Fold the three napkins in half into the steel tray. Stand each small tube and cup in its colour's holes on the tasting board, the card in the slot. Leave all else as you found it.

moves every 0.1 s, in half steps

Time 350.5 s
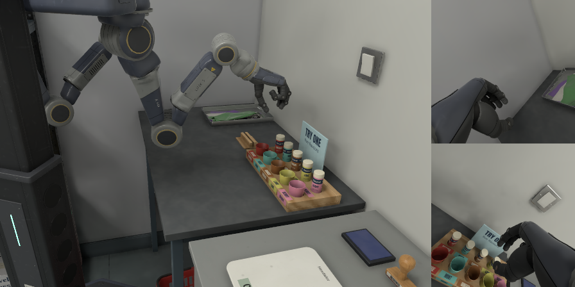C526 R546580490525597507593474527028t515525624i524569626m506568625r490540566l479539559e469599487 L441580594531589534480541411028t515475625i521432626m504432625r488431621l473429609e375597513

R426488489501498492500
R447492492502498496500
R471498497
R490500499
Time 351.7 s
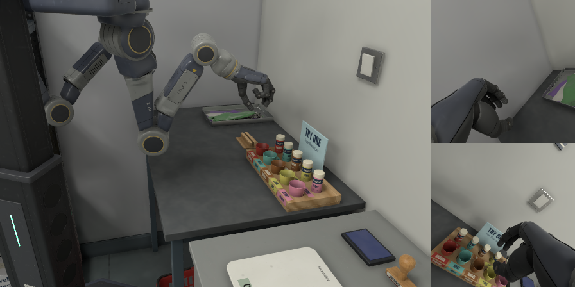C526 R536579489528596508592471527028t515525624i524569626m506568625r490540566l479539559e460602480 L441580594531589534480541411028t515475625i521432626m504432625r488431621l473429609e375597513

hold
hold
hold
hold
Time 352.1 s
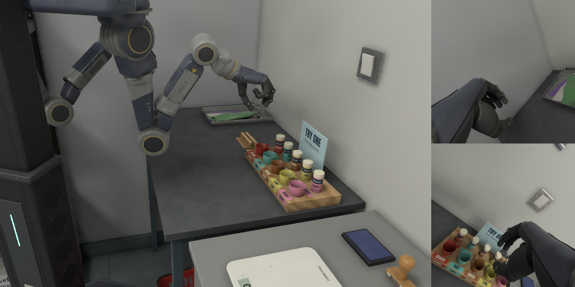C526 R536579489528596508592471527028t515525624i524569626m506568625r490540566l479539559e460602480 L441580594531589534480541411028t515475625i521432626m504432625r488431621l473429609e375597513

done
